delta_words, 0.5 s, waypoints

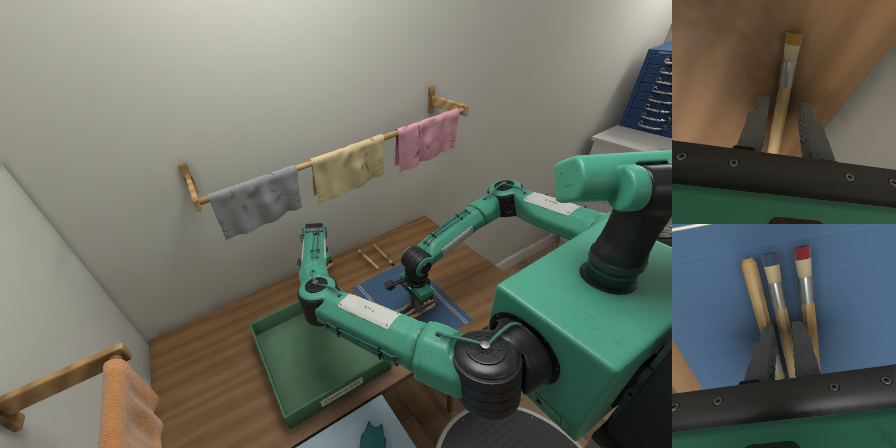R 149 920 730, 0 100 1, -46 0 89, 16. L -190 920 938, -10 99 11, -73 -15 67, 29. Base. Camera 1730, -8 60 80, 99 13 0

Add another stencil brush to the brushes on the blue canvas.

R right 0 tipaway 0 open 4 L down 15 away 2 ccw 1 B500500500
